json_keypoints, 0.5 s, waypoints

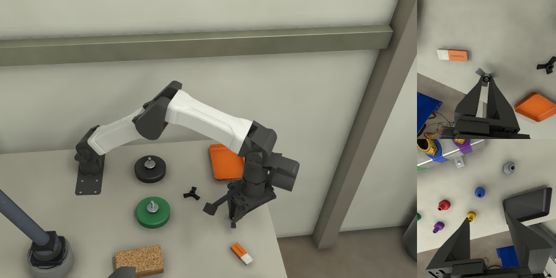R 398 -297 127, -1 4 -100, 2 100 4, 75. L 442 77 50, -1 0 -100, -44 90 1, 15. Camera 293 -583 1014, 8 69 -71, 100 -7 4
{"right": {"points": [399.8, -302.2, 247.3, 397.0, -344.5, 125.4, 399.2, -249.6, 129.5]}, "left": {"points": [443.2, 76.9, 170.2, 434.7, 92.8, 50.3, 450.0, 61.8, 50.1]}}

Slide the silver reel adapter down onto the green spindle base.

{"right": {"points": [399.9, -302.1, 247.3, 397.0, -344.4, 125.4, 399.2, -249.5, 129.5]}, "left": {"points": [256.3, 119.4, 219.9, 250.9, 130.2, 99.9, 261.7, 108.0, 99.9]}}
